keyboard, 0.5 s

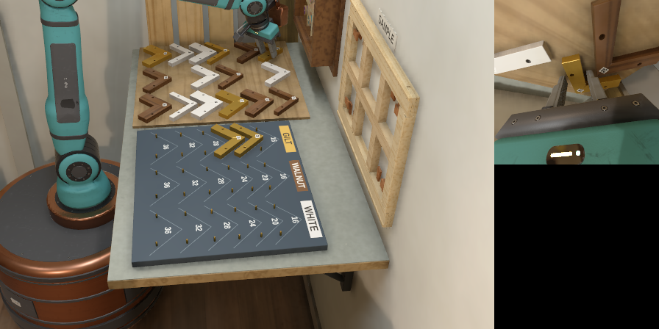R 71 913 1739, 25 93 29, -76 0 65, 38. Camera 946, 0 62 78, 100 0 0

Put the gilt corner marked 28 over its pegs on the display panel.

> f2 x38
